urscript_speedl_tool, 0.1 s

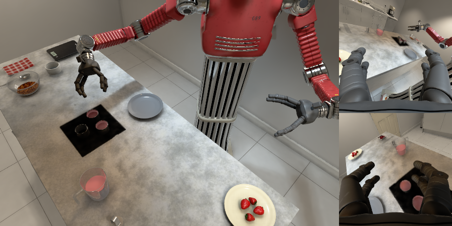R -341 689 759, 23 44 -86, -96 25 -13, 86, tips 18 -54 147, 18 48 147, -18 48 147, -18 -48 147. L 416 662 592, -98 19 0, -7 -40 91, 126, tips 18 74 147, 18 -74 147, -18 -74 147, -18 74 147. Camera 936, 0 74 67, 100 -1 0

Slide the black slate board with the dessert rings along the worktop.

speedl(in_tool([-0.021, 0.089, 0.011, -0.60, -0.04, 0.46]), a=5) # right
rq_move(74) # right
set_thumb([0.000, 0.016, -0.007]) # right
set_index([0.000, -0.016, 0.000]) # right
set_middle([0.000, -0.016, 0.000]) # right
set_ring([0.000, 0.016, 0.000]) # right
speedl(in_tool([0.000, 0.000, 0.000, 0.00, 0.00, 0.00]), a=5) # left
rq_move(0) # left
set_thumb([0.000, 0.000, 0.000]) # left
set_index([0.000, 0.000, 0.000]) # left
set_middle([0.000, 0.000, 0.000]) # left
set_ring([0.000, 0.000, 0.000]) # left
